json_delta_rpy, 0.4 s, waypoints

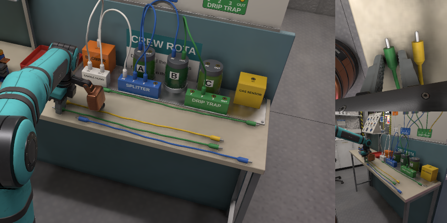R 651 369 15, -4 17 -99, 97 23 0, 23. Camera -41 -331 860, 69 29 -67, 45 -89 7

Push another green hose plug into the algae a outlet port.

{"arm": {"rotation": {"roll": -0.6, "pitch": 0.0, "yaw": -0.3}, "grip": 0.00}}
